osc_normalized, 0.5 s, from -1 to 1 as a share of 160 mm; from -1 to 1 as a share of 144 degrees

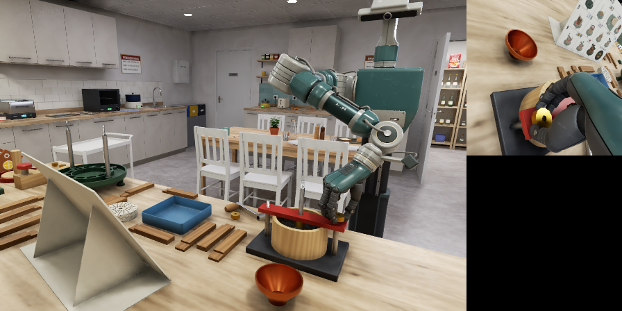R 534 -21 130, -4 -7 -100, 72 -69 2, 22, tips 17 27 124, 23 63 125, 6 65 125, -10 40 62, -21 39 56. Base. Camera 1244 93 447, -84 -49 -24, -51 86 1

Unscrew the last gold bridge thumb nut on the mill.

[-0.011, 0.003, -0.009, 0.010, 0.008, 0.425, 0.84, -0.027, -0.110, 0.050, 0.010, 0.058, 0.021, 0.003, 0.051, 0.020, 0.001, 0.006, -0.024, -0.004, 0.005, -0.019, 0.000, 0.000, 0.000]
